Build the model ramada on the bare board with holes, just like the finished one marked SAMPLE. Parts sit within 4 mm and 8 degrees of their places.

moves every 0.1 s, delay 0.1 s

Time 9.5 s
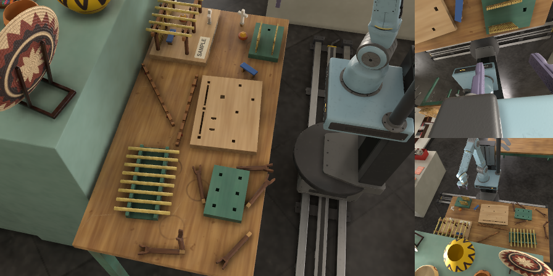C559 R567752547499600500519500598072e636669518

hold
R497499504500503500500
R493498510501508499481
R488504517502516497500
R485515520503525496500
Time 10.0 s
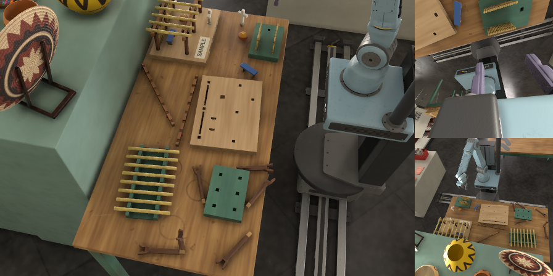C559 R565752550500600501528499596060e634669519

R484524522505531496500
R484527522506534497500
R484527521506533497500
R484528522507534497500
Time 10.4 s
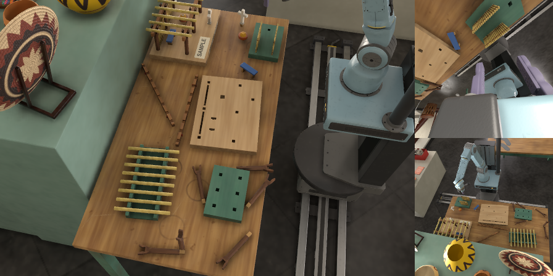C559 R558762560508600506568491573053e621674526

R485528521508533498500
R486527521508533499500
R485527521509533499500
R485529521510533499500
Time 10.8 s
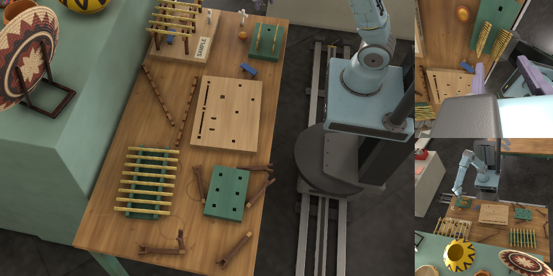C559 R551774569515598511594482529053e607681530

R485529520510533499500
R486528520511533500500
R487529519512532501500
R488530518512531501500
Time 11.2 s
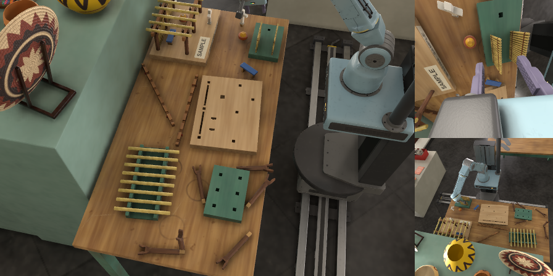C559 R545787578523596516595481477053e591693531

R488531517512531501500
R489533516513532502500
R491533512514530503500
R494531510513526502500
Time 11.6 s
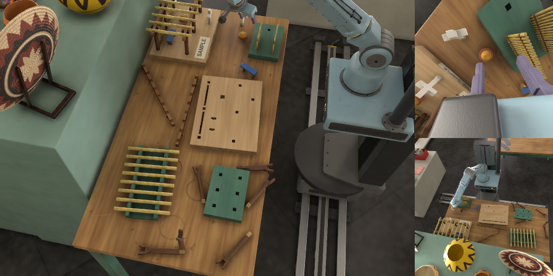C559 R540801585531593521573491433053e577707530

R496529506509518502500
R498525503504508501500e490517503
R500516501501503500500
hold
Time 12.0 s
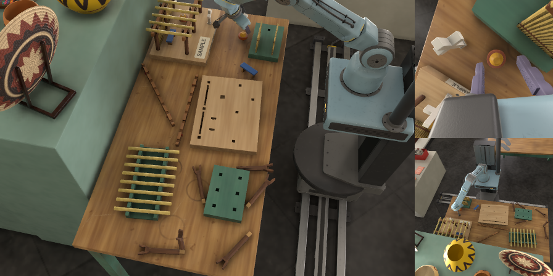C559 R538813588534591523556500417053e569718530

hold
hold
R500502500
R500509500
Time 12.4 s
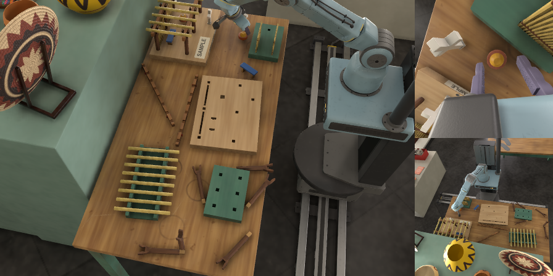C559 R538813588534591523556500417053e568719530

R500517500
R500519500
R500517500
R501514499
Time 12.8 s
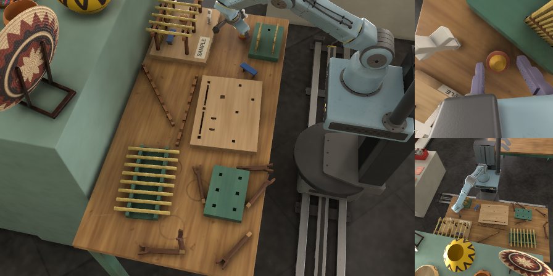C559 R538820588534591523556500417053e567723531

R501510498
R501505498
hold
hold
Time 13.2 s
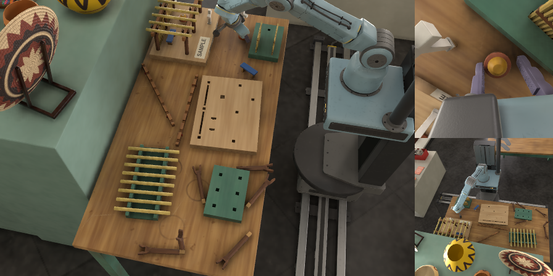C559 R538824587534591523556500417053e565726531

R500500500500499500460
R500500500500499500460
R500500500500500500460
R500500500500500500460
R500500501500500500490
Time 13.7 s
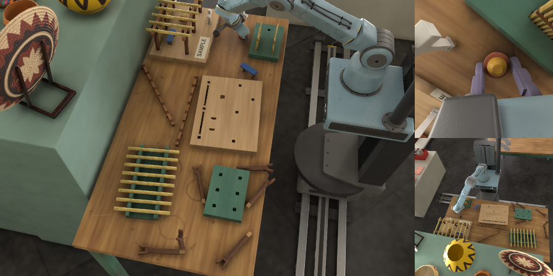C559 R538824587534591523556500417041e565725531

R500500500500500500490
R500500500500500500490
hold
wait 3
R499490495
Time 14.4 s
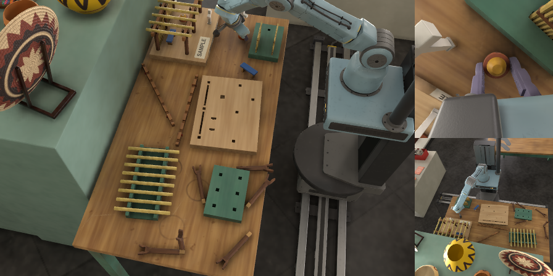C559 R538824587534591524557500418040e565726531

R497480487
R492479472500498500500
R488485460500496500500
R486489452500496500500
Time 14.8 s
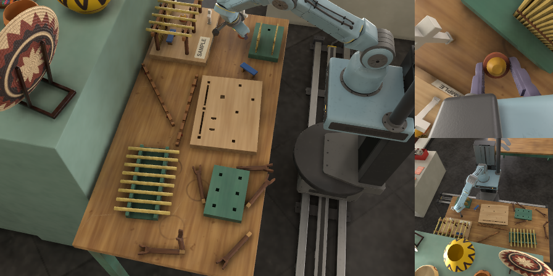C559 R537818581534591524558500418040e567721526

R486492450500496500500
R485495450500495500500e502493471
R485496449500495500500
R486495450500496500500
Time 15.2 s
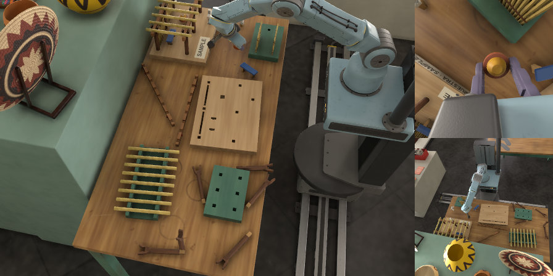C559 R530814559532591526563500423040e568716512

R486495450500496500500
R485495450500496500500
R485496450499496500500
R486496450499495500500
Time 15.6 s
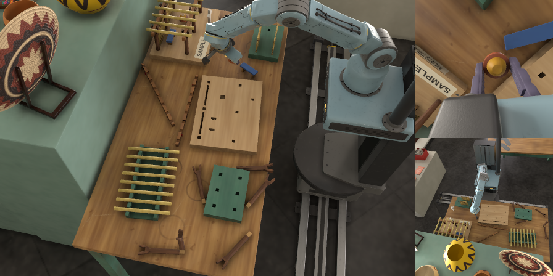C559 R524812537530591528568501427040e569715498

R486496450500495500500
R486497450501496500500
R485499452500496500500
R487503457500496500500
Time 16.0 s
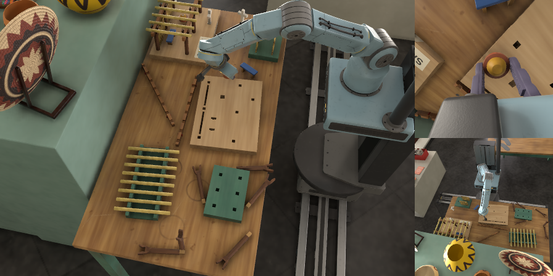C559 R518810515528591530573500431040e570717486

R490507465500497500500
R494512477500498500500
R496513488e496510498
R498508495
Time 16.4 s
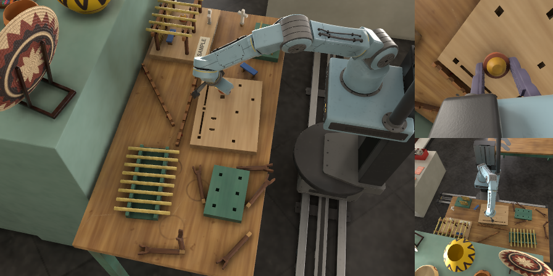C559 R514813500527591532576500435040e569723479

R500502499
hold
R500500500
R500501500
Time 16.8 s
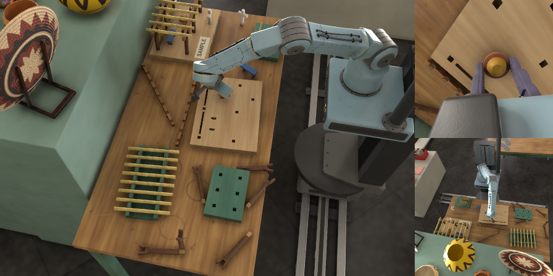C559 R513815498527591532576500435040e568724479

R500504500
R500507501
R500508501
R501508500
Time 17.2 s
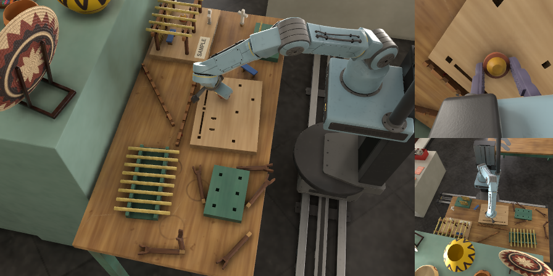C559 R513817498527591531576500435040e568725479

R500508500
R500506500
R500503500
hold
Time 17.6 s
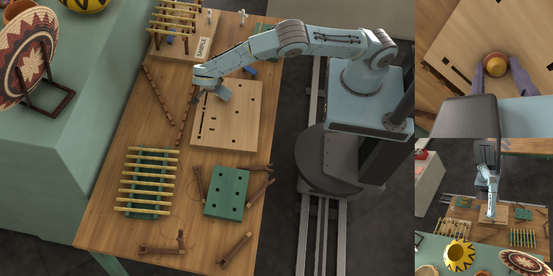C559 R513819498527591531576500435040e567727479

hold
R501502500500500500513
hold
hold
hold
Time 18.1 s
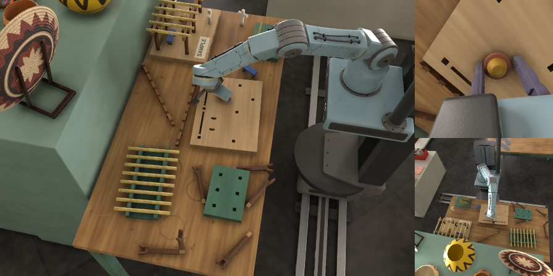C559 R513820498527591531576500435053e567727479

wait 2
R499499500
R499497501
R499487501499499500500
R500476502498497500482
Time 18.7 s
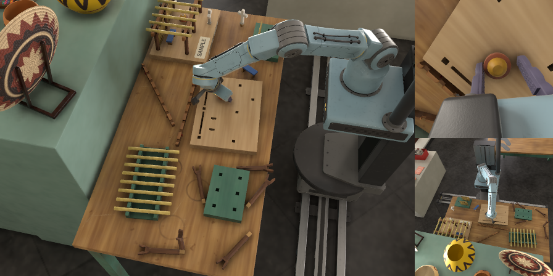C559 R513820498527591531576500435053e567727479

R504473505495490499500
R509476508491482497500
R515481514488475497500
R520487520487471498500
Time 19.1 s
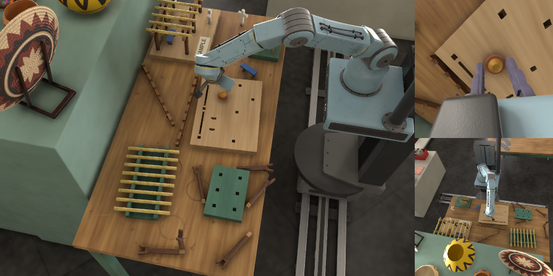C559 R515809501524593528585494448035e571717483

R523493523487470498500
R524498523487469498500
R524501523488468499500
R525502524488468501500
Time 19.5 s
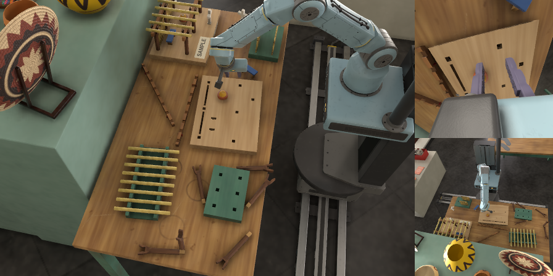C559 R524806510516597519599486493035e578703497

R524504523489468502500
R524506523490467502500
R522509521491468503500
R521512520492470504500
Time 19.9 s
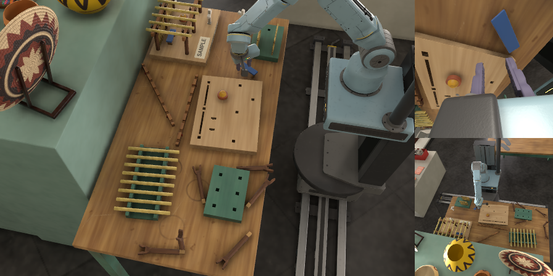C559 R535807520506599508590491543035e585695513

R515514515494478503500
R509515508496486502500
R504510503498493501500
hold
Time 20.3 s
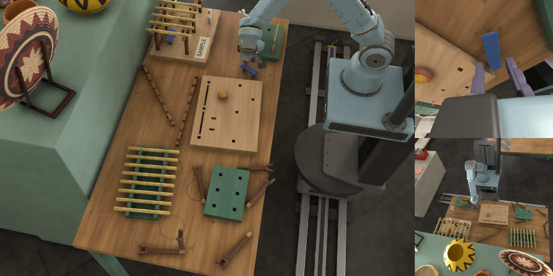C559 R542813527500600500570500572035e587695526

R500500500
hold
R500502500
R500511500
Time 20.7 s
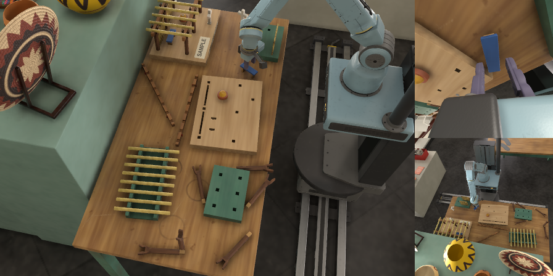C559 R542814527499600499568501573035e587695527

R500521500
R501521501
R502515502e492509504
R501507501e496505503
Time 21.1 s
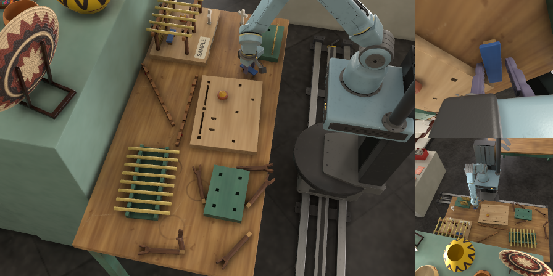C559 R542822527500600499568501573035e583699528

R500503501e498502501
R500500500
R500500500501500500465
hold
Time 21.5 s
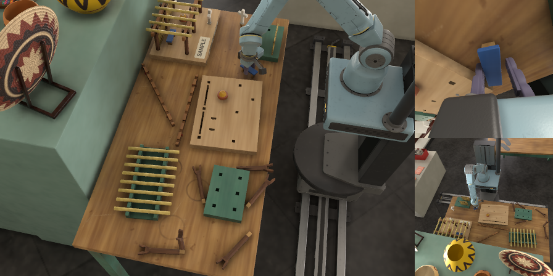C559 R542823528500600499569501573035e582701528

hold
hold
hold
hold
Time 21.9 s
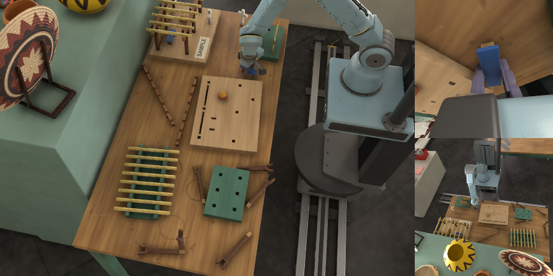C559 R542823528500600500568500573025e581701527

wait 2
R498488497500501500500
R495476492500504500500
R489471480500510500500
R481472468500515500500
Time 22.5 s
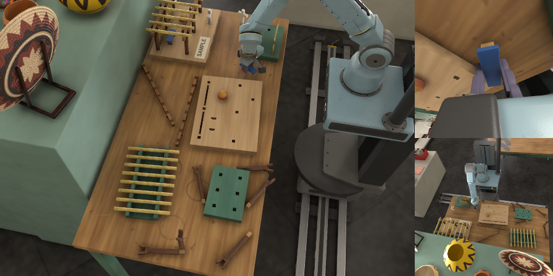C559 R541818526499600500570500571025e584697526

R475476459500518500500
R474483456500518500500e496501471
R473488455500518500500
R473490455500518500500
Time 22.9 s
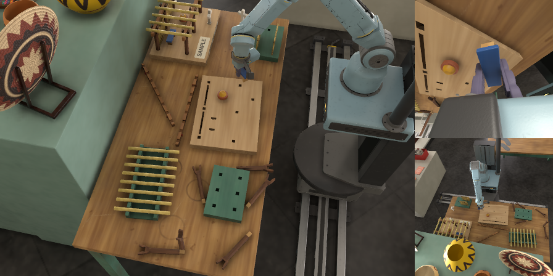C559 R532807510500600500586500551025e585695513

R473491454500518500500
R472492454500518501500
R472494454500518501500
R472496453500518500500
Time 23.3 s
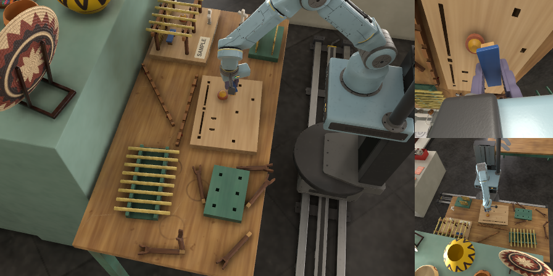C559 R520803490500600500597500525025e581699499

R472500453499518500500
R473507456500517501500
R479517464500515501500
R485525474500511501500
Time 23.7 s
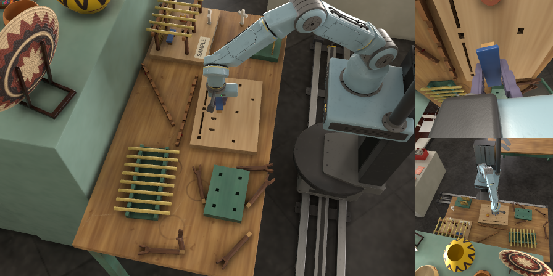C559 R508803470500600500600500498025e575709485

R492524488499506501500
R497519496499502500500
R500511500
R500504500500500500500
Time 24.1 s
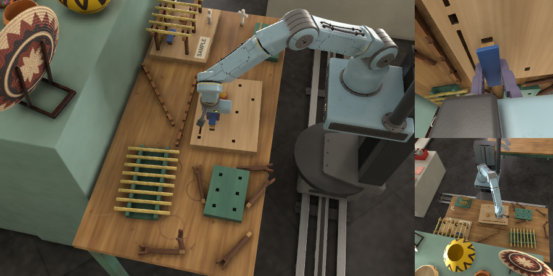C559 R504813462500600499599500487025e571719479

hold
hold
R500504501
R500507501
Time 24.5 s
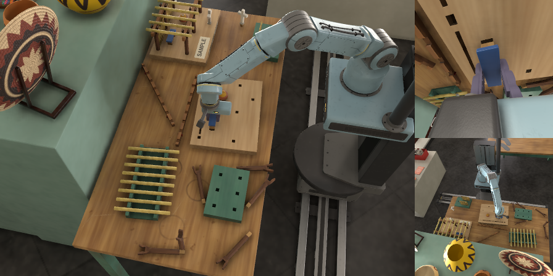C559 R504814462500600499599500487025e571719479

R500509500
R500509500
R500508500
R500506500
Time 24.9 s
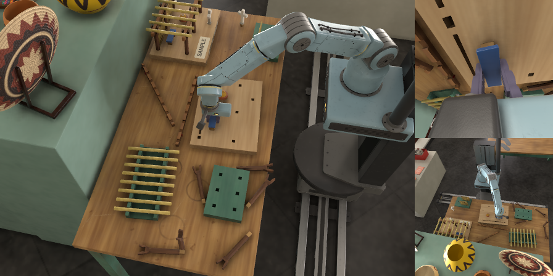C559 R504817462500600499599500487025e570721479

R500503500
hold
hold
R500502500500500500510
hold
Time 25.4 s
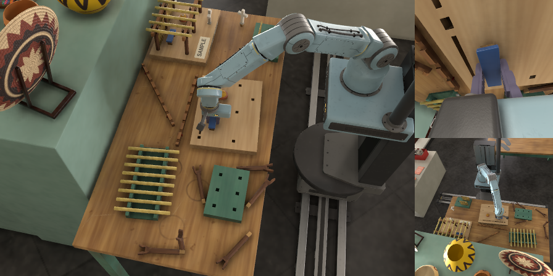C559 R504818462500600499599500487025e569722479

hold
hold
R500499500
hold
